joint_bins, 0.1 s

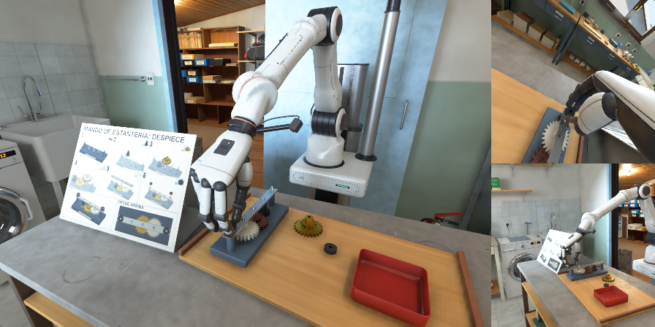R joints 7 18 101 -5 28 -9, 716 -55 974, 0 1 -100, 99 -11 0, 20, tips 21 45 176, 33 86 178, 8 86 178, -14 57 89, -30 56 80. Torso joints 484. Base. Camera 1104 210 1306, -80 -46 -38, -49 87 -2

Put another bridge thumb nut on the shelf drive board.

128 128 128 128 128 128 9 128 128 128 128 128 128 128 128 128 128 128 127 128 128 127 128 128 128 128
